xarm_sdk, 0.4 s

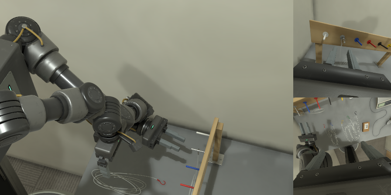R 455 41 1212, 0 0 -100, 0 -100 0, 110. L 567 291 949, 99 -13 -9, -13 -99 0, 32. Camera 834 -554 2421, -24 54 -80, 93 35 -4
right.set_servo_cartesian([455.3, 40.8, 1211.5, -180.0, 0.0, 0.0])
right.set_gripper_position(850)
left.set_servo_cartesian([566.6, 290.6, 949.5, 177.1, -85.0, -4.9])
left.set_gripper_position(245)

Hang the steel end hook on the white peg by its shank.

right.set_servo_cartesian([455.0, 41.0, 1211.6, -180.0, 0.0, 0.0])
left.set_servo_cartesian([586.4, 290.2, 941.2, 178.9, -85.5, -8.2])
left.set_gripper_position(160)
